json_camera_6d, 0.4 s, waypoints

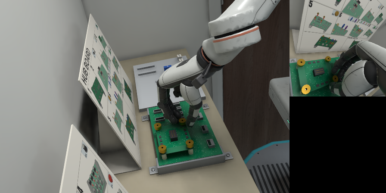R 100 57 769, 16 81 57, -76 -26 59, 23, tips 21 44 177, 34 88 178, 9 89 178, -14 57 94, -30 56 84. Camera 561, -17 -81 -57
{"arm": {"position": [0.100, 0.057, 0.769], "rotation": [-0.625, 0.529, -0.573, -0.763, -0.261, 0.591], "gripper": 0.023, "thumb": [0.021, 0.044, 0.177], "index": [0.034, 0.088, 0.178], "middle": [0.009, 0.089, 0.178], "ring": [-0.014, 0.057, 0.094], "little": [-0.030, 0.056, 0.084]}}

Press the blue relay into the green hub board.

{"arm": {"position": [0.097, 0.042, 0.758], "rotation": [-0.625, 0.529, -0.573, -0.763, -0.261, 0.591], "gripper": 0.023, "thumb": [0.021, 0.044, 0.177], "index": [0.034, 0.088, 0.178], "middle": [0.009, 0.089, 0.178], "ring": [-0.014, 0.058, 0.093], "little": [-0.030, 0.056, 0.084]}}
